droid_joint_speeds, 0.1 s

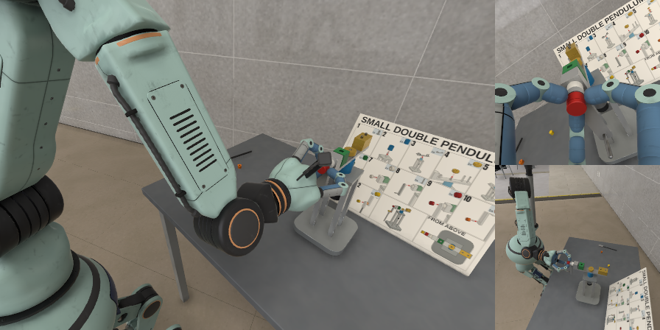R joints 55 16 130 127 76 -3, 431 -319 275, 100 -7 -6, -9 -50 -86, 20, tips 0 -20 131, 14 8 131, -15 8 131. Torso joints 183. Base. Camera 38 -462 529, 61 56 -56, 69 -72 4

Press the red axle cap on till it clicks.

[0.04, -0.01, 0.04, -0.03, 0.03, -0.01, 0.87, 0.000, 0.000, 0.000, 0.000, 0.000, 0.000, 0.000, 0.000, 0.000, 0.000, 0.000, 0.000, 0.00]
